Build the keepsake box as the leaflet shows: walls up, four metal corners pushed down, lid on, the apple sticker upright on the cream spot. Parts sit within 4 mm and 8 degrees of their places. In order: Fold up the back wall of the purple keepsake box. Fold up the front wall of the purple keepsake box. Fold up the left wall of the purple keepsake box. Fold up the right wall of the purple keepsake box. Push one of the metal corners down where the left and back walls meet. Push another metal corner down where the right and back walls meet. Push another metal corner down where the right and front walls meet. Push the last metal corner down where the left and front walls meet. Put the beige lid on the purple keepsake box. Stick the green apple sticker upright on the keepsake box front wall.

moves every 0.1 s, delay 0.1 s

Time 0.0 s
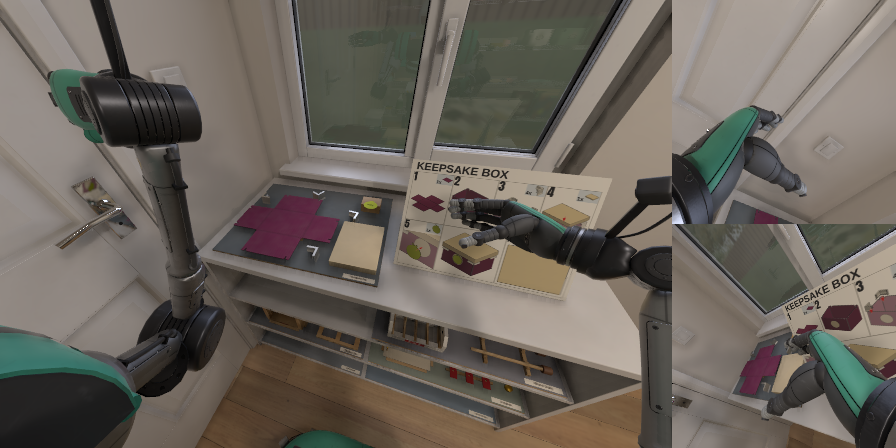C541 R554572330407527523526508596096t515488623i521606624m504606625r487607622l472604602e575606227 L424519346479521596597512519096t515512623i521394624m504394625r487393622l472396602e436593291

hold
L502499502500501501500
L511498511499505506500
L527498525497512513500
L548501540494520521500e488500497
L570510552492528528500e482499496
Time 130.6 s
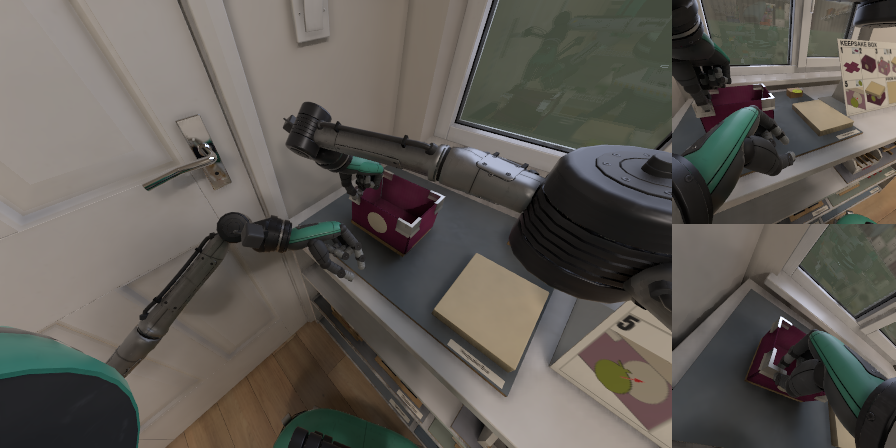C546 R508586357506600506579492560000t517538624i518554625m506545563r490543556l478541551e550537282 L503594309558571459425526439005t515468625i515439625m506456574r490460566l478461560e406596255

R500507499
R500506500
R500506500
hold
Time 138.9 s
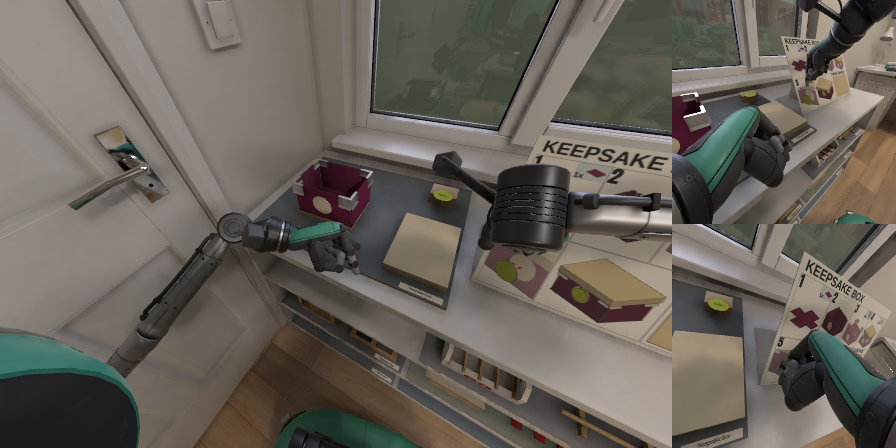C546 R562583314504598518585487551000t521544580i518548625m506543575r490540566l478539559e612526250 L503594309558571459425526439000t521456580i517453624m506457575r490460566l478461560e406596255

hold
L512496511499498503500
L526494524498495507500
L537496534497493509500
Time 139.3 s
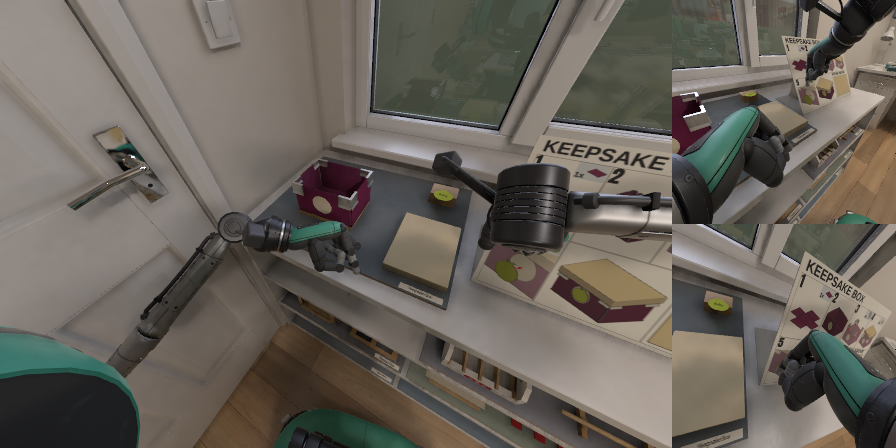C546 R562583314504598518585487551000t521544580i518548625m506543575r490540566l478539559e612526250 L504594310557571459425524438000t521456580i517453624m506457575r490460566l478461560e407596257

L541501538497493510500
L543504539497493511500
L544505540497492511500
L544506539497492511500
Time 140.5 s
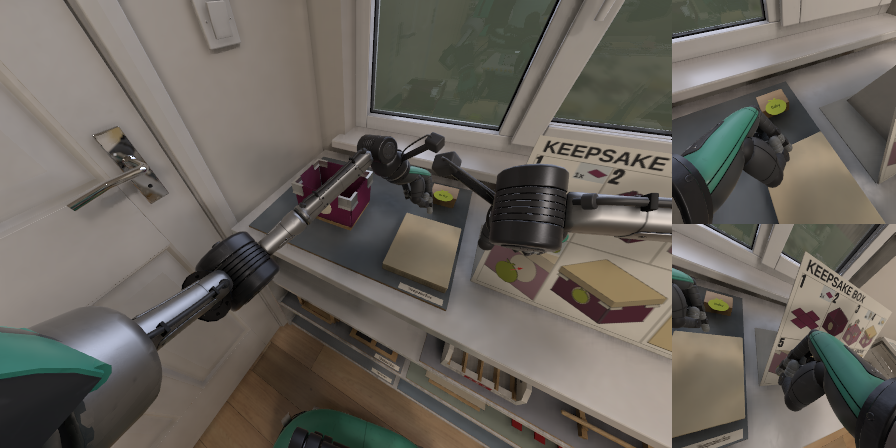C546 R562583314504598518585487551000t521544580i518548625m506543575r490540566l478539559e611526250 L553601355534585461443485419000t521456580i517453624m506457575r490460566l478461560e459575301

L506503506
hold
hold
hold
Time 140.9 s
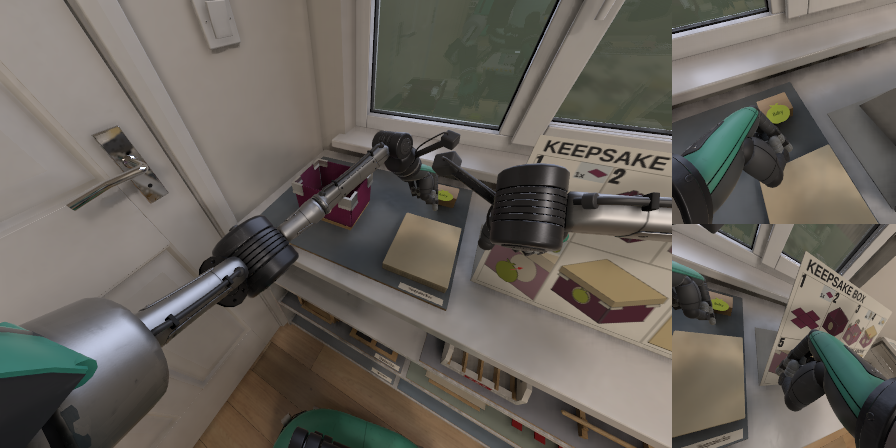C546 R562583314504598517585487551000t521544580i518548625m506543575r490540566l478539559e612525250 L557603359531587461446483417000t521456580i517453624m506457575r490460566l478461560e466570302

hold
hold
L501500500
hold
hold
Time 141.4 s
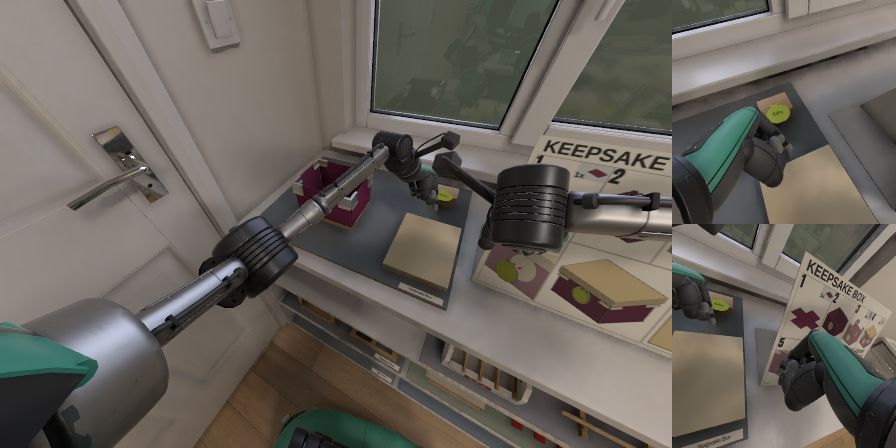C546 R562583314504598517585487551000t521544580i518548625m506543575r490540566l478539559e612526250 L557604359532587462446483417000t521456580i517453624m506457575r490460566l478461560e466570302

hold
R496501500505497500500
R491502501510495501500
R488504502514493501500
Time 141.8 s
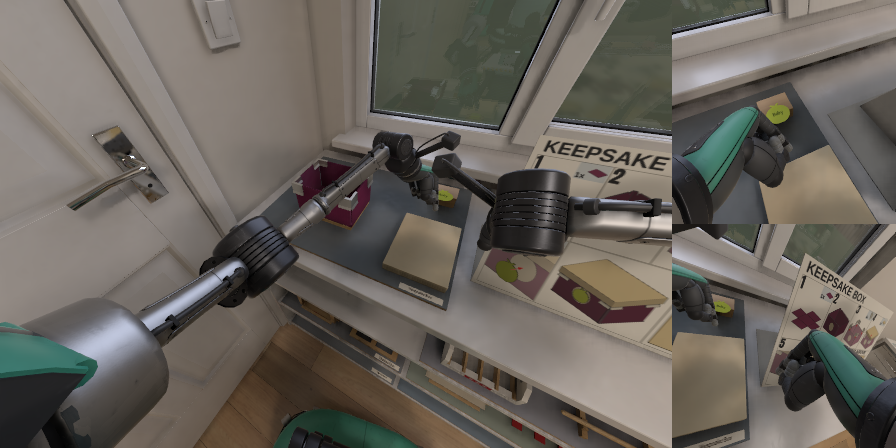C546 R562584314504598522584485552000t521544580i518548625m506543575r490540566l478539559e612526250 L557604359532587462446483417000t521456580i517453624m506457575r490460566l478461560e466570302

R487505503516492501500
R486505503518491501500
R485505502518490502500
R485505502518490502500e503508497
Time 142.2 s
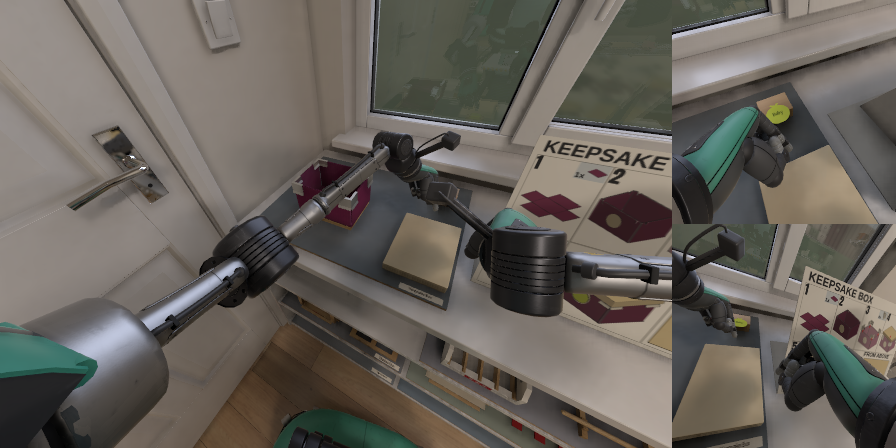C546 R556585316498590543578474557000t521544580i518548625m506543575r490540566l478539559e613529249 L557604359532587462446483417000t521456580i517453624m506457575r490460566l478461560e466570302

R485505503518491502500
R485505503518491502500
R485506503518491502500
R484507503518493502500
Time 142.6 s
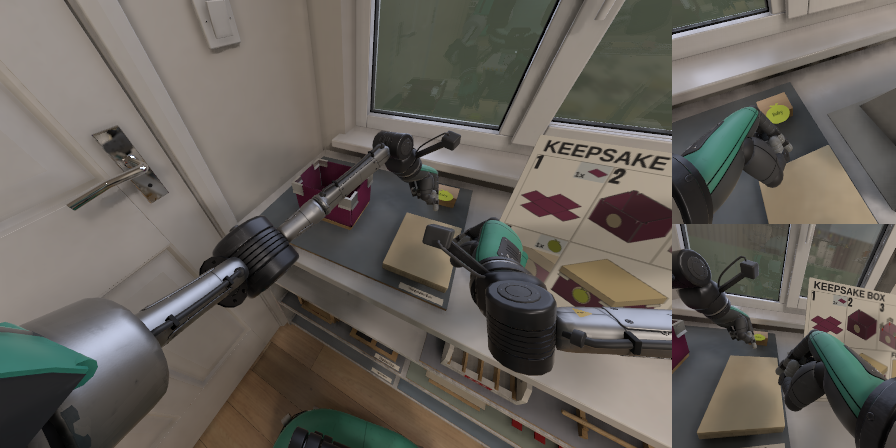C546 R549587318489577562571462559000t521544580i518548625m506543575r490540566l478539559e613533248 L557604359532587462446483417000t521456580i517453624m506457575r490460566l478461560e466570302

R482509502518497503500e492530511
R481511499515504506500e486541515
R482512497512510508500e479547517
R484512495507515509500e475545517
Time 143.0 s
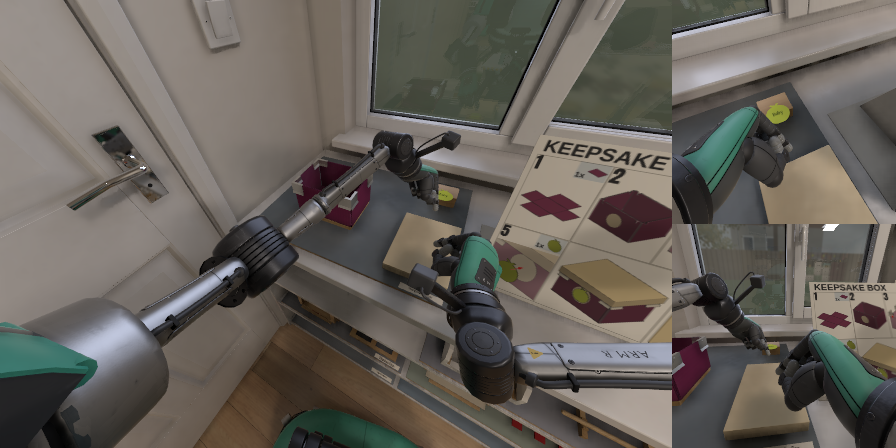C546 R542590319484561578573455551000t521544580i518548625m506543575r490540566l478539559e610544252 L557604359531587462446483417000t521456580i517453624m506457575r490460566l478461560e466570302

R487511495503517508500e473541515
R490508495500515507500e478544504
R490506496499512506500e481555487
R493505496498511506500e479571468
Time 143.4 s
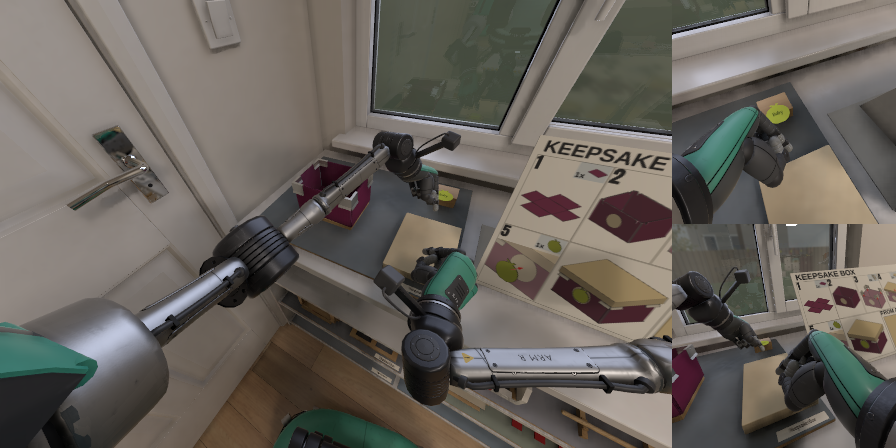C546 R537593317495557582587462532000t521544580i518548625m506543575r490540566l478539559e601561257 L558604359532587462446483417000t521456580i517453624m506457575r490460566l478461560e466570302

R494506495498513506500e466578457
R495509494498516507500e453574454
R494508495498517508500e443561458
R493508495498518508500e438547464
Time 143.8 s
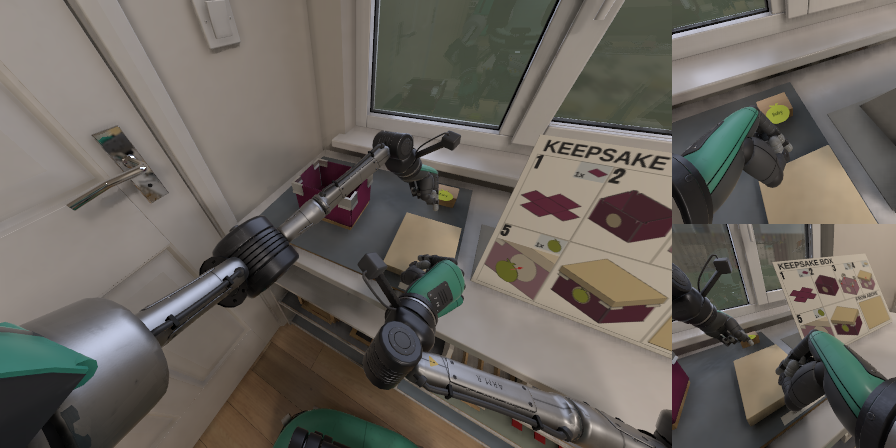C546 R535596315505560580595472515000t521544580i518548625m506543575r490540566l478539559e588590243 L557604359531587462446483417000t521456580i517453624m506457575r490460566l478461560e466570302

R492509495498518508500e438535471
R492508495498517508500e440524476
R493506496498514506500e450514482
R495504497499511504500e463507488
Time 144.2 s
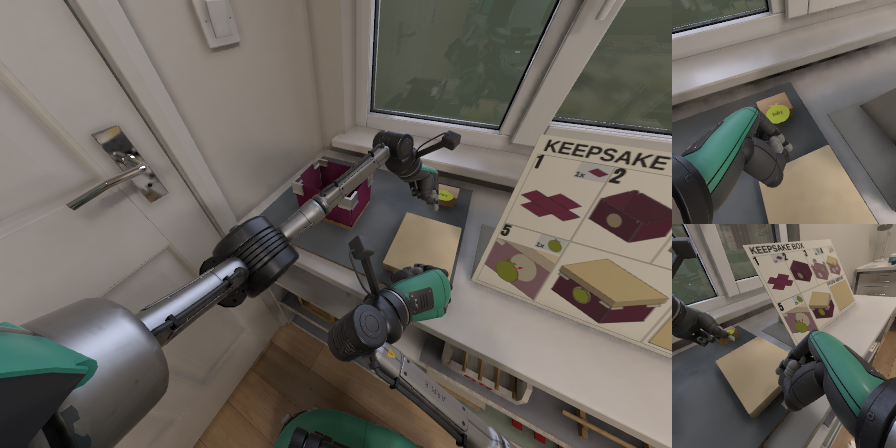C546 R533600313516565574598483493000t521544580i518548625m506543575r490540566l478539559e564605230 L557604359531587462446483417000t521456580i517453624m506457575r490460566l478461560e466570302

R497502498500507502500e480503494
L500500499
hold
R500500500
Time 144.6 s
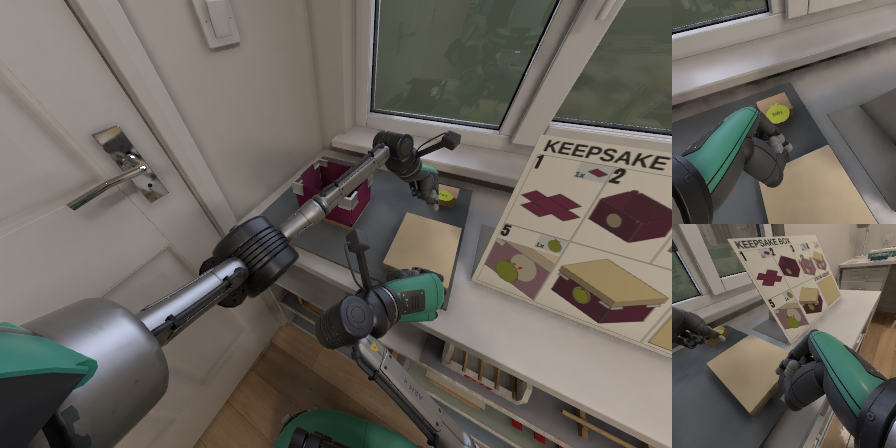C546 R532601312521566572598486485000t521544580i518548625m506543575r490540566l478539559e554607227 L557603359532587462446483417000t521456580i517453624m506457575r490460566l478461560e466570302

hold
R500504499 L500503499
R500514497e494503486 L499511497499500500500
R500523496500501501500e489505477 L499519495
R500524497e486504476 L498520496
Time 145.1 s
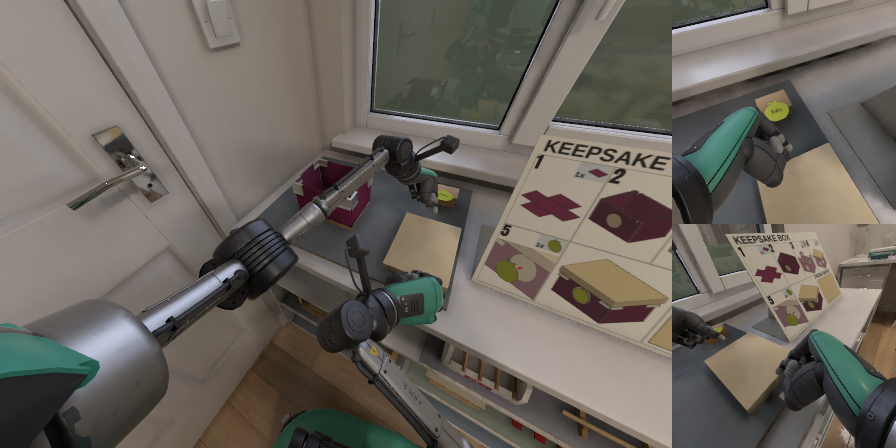C546 R532604311521566572598486485000t521544580i518548625m506543575r490540566l478539559e553607225 L557606358531587461446482417000t521456580i517453624m506457575r490460566l478461560e466571301

R500518500e489502483 L498516497
R501509502e494501492 L498508497
R503503504 L498502495
R503500505 L497500495
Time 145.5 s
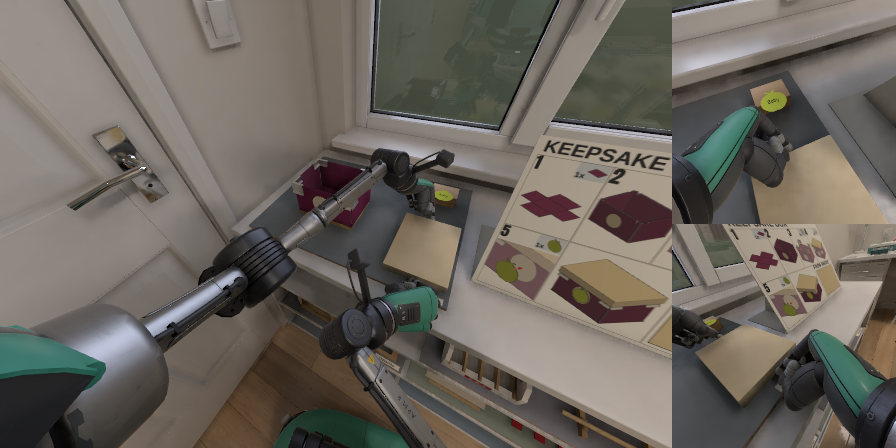C546 R533610312521566572598486484000t521544580i518548625m506543575r490540566l478539559e549609218 L557612357532586461446482417000t521456580i517453624m506457575r490460566l478461560e465574300

R503498505 L497498496
R502494504 L498495497
R501488503i499503501 L499490498
R501484502i499504501 L500485498499500500500i501505499
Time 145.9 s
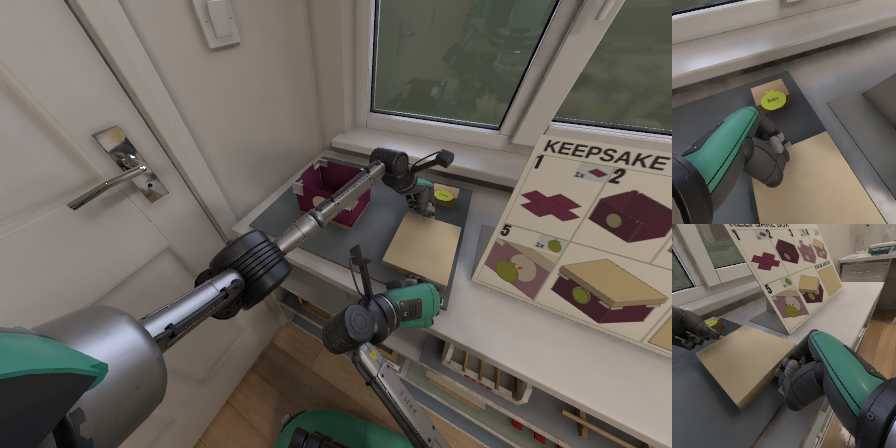C546 R533609313521566572598486484000t521544580i518545623m506543575r490540566l478539559e549608219 L556610356532587461447482417000t521456580i516447626m506457575r490460566l478461560e463575300

R501484501i499505502 L500484498i501506498
R501490501 L500490498
Li501506498
Ri499505502 Li501507498
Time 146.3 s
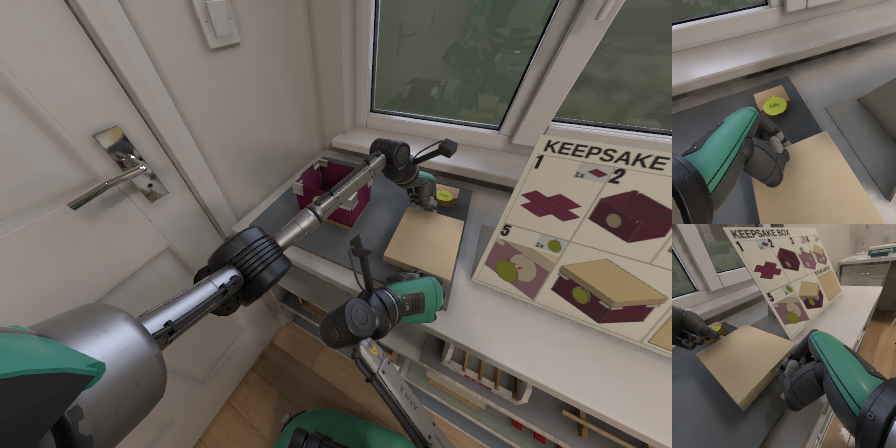C546 R533605313521566572598487484000t521544580i518546624m506543575r490540566l478539559e548608221 L556606356532586461447482417000t521456580i516446626m506457575r490460566l478461560e463574301

R501499501 Li501508498
Ri499505502 Li501509497
Ri499504501 Li502511497
Ri499505501 Li502511496
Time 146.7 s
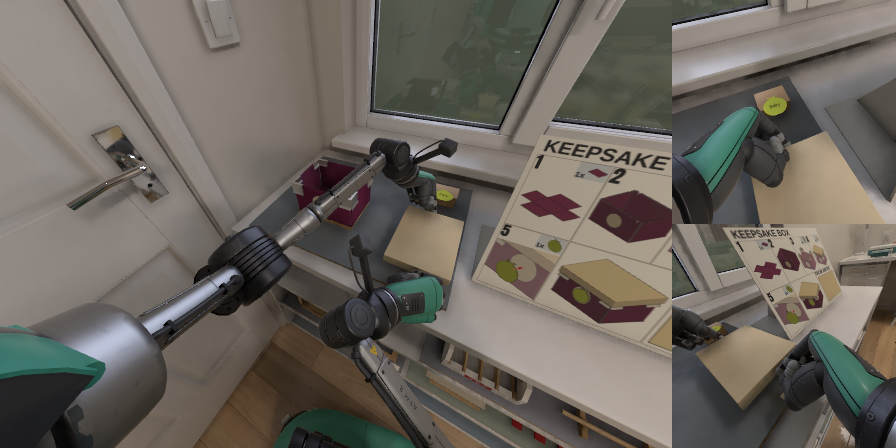C546 R533605313521566572598487484000t521544580i517547624m506543574r490540566l478539559e548608221 L556606356532586461447482417000t521456580i516448626m506457575r490460566l478461560e463574300

Ri499506502 Li502511496
Ri499506502 Li502511496
Ri499507502 Li501510497
Ri498507502 Li502511496
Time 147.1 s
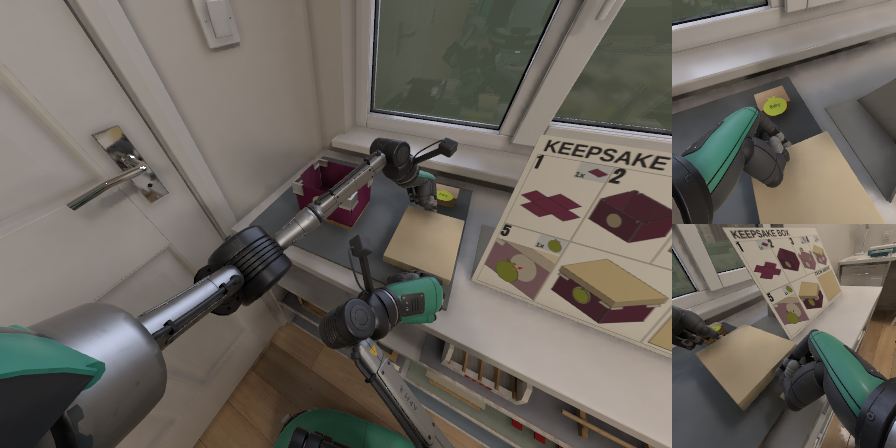C546 R533605313521566572598487484000t521544580i517546624m506543575r490540566l478539559e548608220 L556606356532586461447482417000t521456580i517448626m506457575r490460566l478461560e463574301

Li502514495
Ri498508502
hold
Li502513495
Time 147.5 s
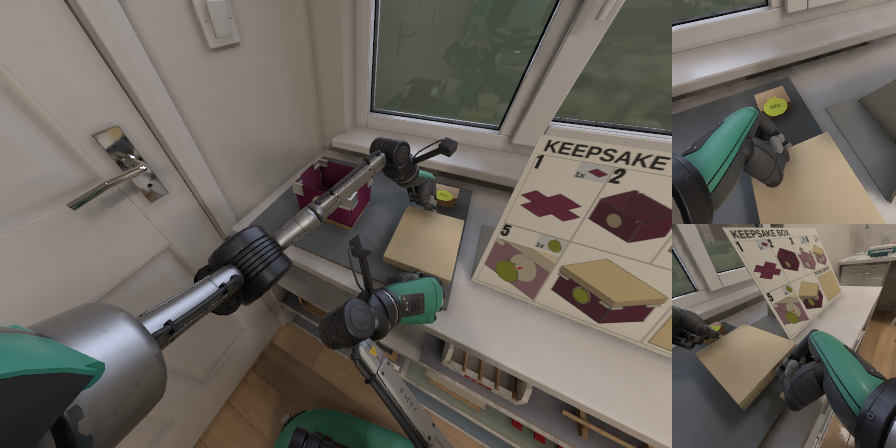C546 R533605312521566572598487484000t521544580i517546624m506543575r490540566l478539559e548608220 L556605356532586461447482417000t521456580i517451625m506457575r490460566l478461560e463573301

R502498503 L499500497
R500488505501498499500i498509503 L494489500500499500500
R498474507501496499500 L487476505500496500500
R496463509501493500500i498510503e502496519 L481464509499494501500i503514495
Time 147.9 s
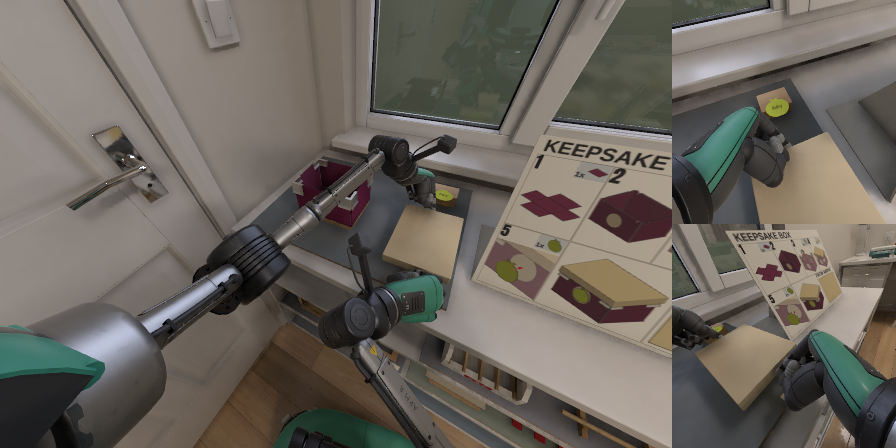C546 R533602313520566573598486486000t521544580i518546624m506543575r490540566l478539559e548608221 L555603357533586462448483416000t521456580i517451625m506457575r490460566l478461560e462573301

R496459510500492500500e506495525 L478460510499493501500
R496461512501489500500e506494524 L473461512499491500500i502514494
R496464514501487500500e504495519 L468467514499488500500
R496471516501485499500i499507502e505496514 L465473515499487500500i497516493
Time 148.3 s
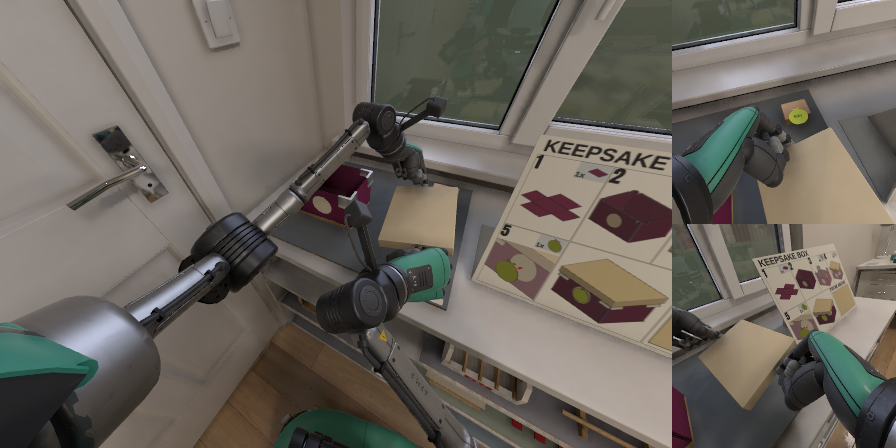C546 R530587316510566574599486498000t521544580i517548625m506543575r490540566l478539559e549607228 L545588363537586466459482411000t521456580i525450626m506457575r490460566l478461560e457570304

R496477516501485499500e507496511 L464479514500487501500
R497485517501485500500e510497507 L464486513500487501500i496517493
R497488517501485500500e516497509 L465490512499486500500i504518493
R497492518501484500500e518497508 L466494511499486500500
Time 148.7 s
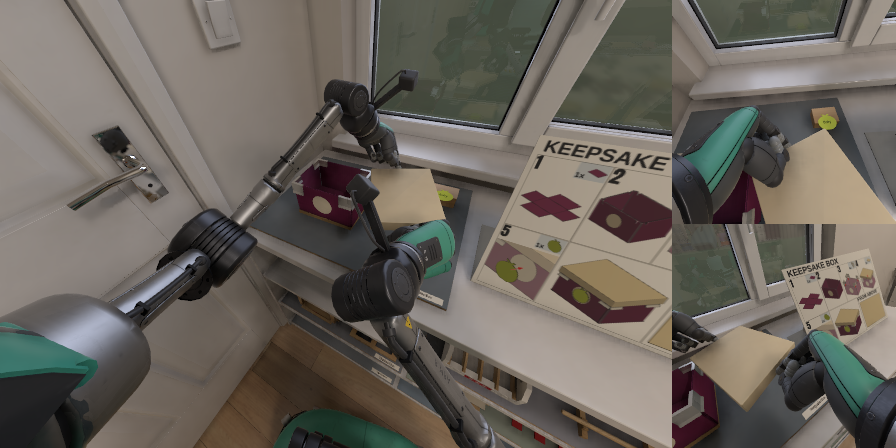C546 R528579321496566575597486518000t521544580i517548625m506543574r490540566l478539559e551605233 L531580370542587474477483404000t521456580i517450625m506457575r490460566l478461560e449569306

R497495519501484500500e517497506 L467496509499486500500
R497497521501484500500 L467498508499487500500i503515494
R497498521501484500500 L468499507499487500500
R497498522501484500500e519495507 L468500506499487500500
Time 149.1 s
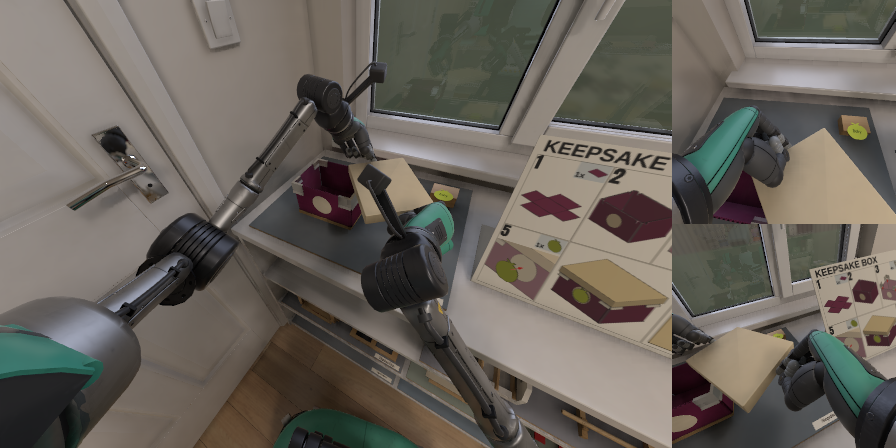C546 R527578328481566573591485538000t521544580i517548625m506543574r490540566l478539559e558604235 L517579376547587483497482402000t521456580i517452624m506457575r490460566l478461560e441570305

R496498523501484500500e526491512 L469500505499486500500
R496499524501484500500e531488515 L470501504499486501500
R495499525501484500500e531485516 L471500504500486500500
R494499525501484500500e524486514 L471501503500487500500
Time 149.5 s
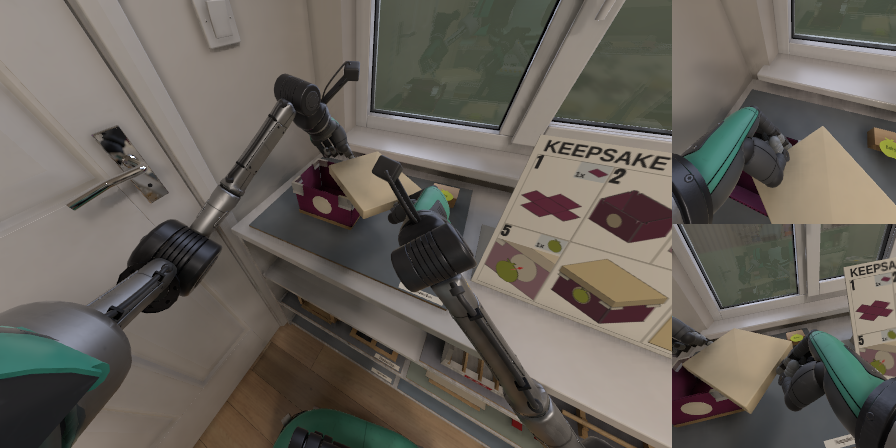C546 R525578336466566567582485556000t521544580i517549625m506543574r490540566l478539559e567601238 L504578380549587493517482403000t521456580i517452624m506457575r490460566l478461560e434571303

R493499526501484501500i499505501e516488512 L472501502500487500500
R492499527500484501500i499504501e511490511 L472501501499486500500
R492498527501484501500e509489513 L473501501499486500500
R491498528501484500500i499507502 L474500501499486500500
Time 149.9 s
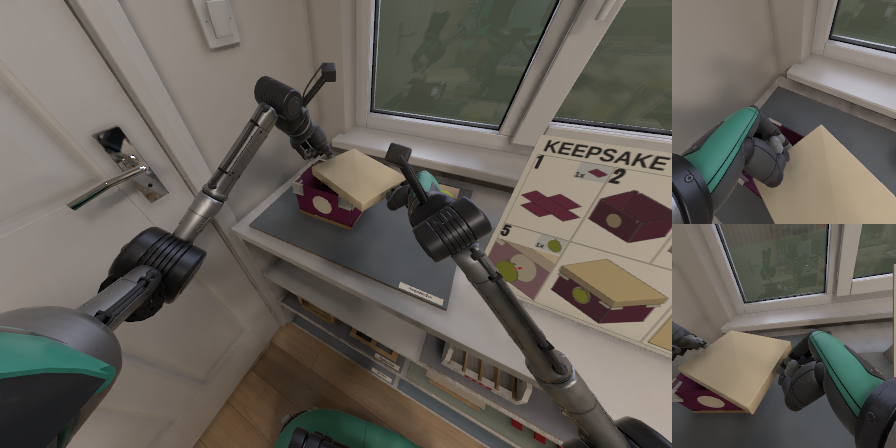C546 R523578345453566559568485571000t521544580i517551625m506543574r490540566l478539559e574597243 L491579383549587503536482408000t521456580i517453624m506457575r490460566l478461560e427573301

R490499528501484500500 L475501501500487500500
R487499530501484501500i499503501 L474501501500487500500i503513494
R484500531501484501500 L473502502500487500500i503512494e487499495
R481502530501486501500i500499499 L474504504499488500500
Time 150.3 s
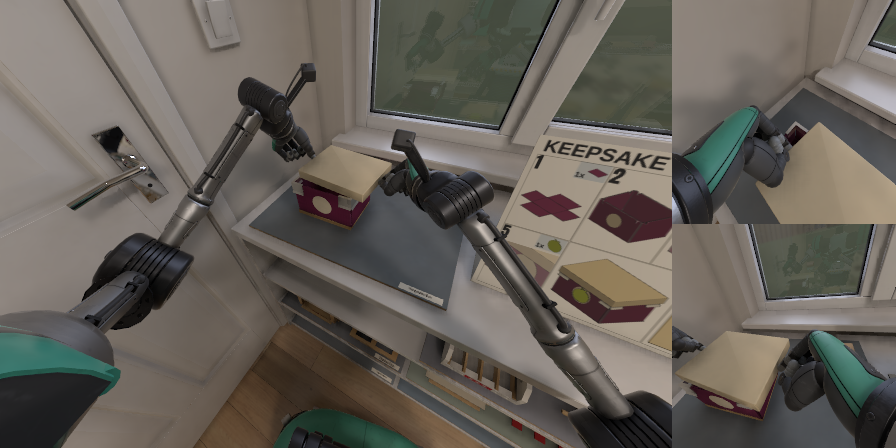C546 R519578356443566548552485584000t521544580i516555627m506543574r490540566l478539559e577592249 L479579384548587512553483417000t521456580i517454624m506457575r490460566l478461560e422573299

R481503527501489501500i500498499e499483521 L477506505499490500500i503512494
R485503518501493501500i500497499e501487515 L486505504500494499500i502510495
Ri500496499
L503500499500500500500i502510496
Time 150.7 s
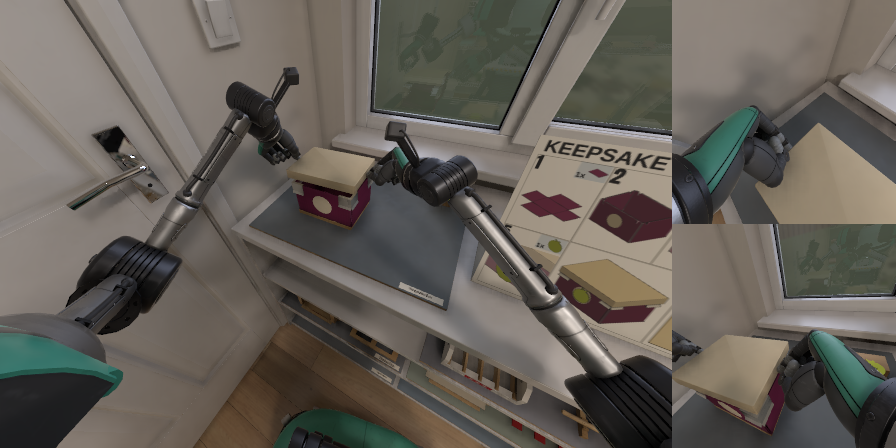C546 R514580365437566541541484590000t521544580i517552625m506543574r490540566l478539559e577586256 L470581387546587518563483424000t521456580i518455623m506457575r490460566l478461560e418573297

Ri500497499 Li501509496
R496499500500499500500i500497499 Li502510496
hold
Ri500499500 Li502509496
